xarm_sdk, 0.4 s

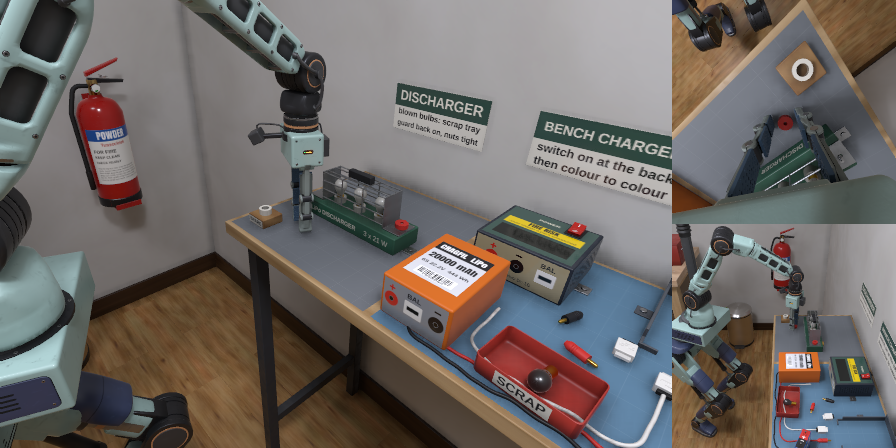R 493 153 25, 0 0 -100, 5 100 0, 39. Base. Camera 271 -541 417, 34 80 -49, 92 -38 3
arm.set_servo_cartesian([493.0, 152.5, 24.7, -179.8, -0.2, 177.0])
arm.set_gripper_position(238)
base.move(0.0, 0.0, 0.0)

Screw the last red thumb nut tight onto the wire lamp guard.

arm.set_servo_cartesian([493.0, 152.6, 24.7, -179.8, -0.2, 177.0])
arm.set_gripper_position(115)
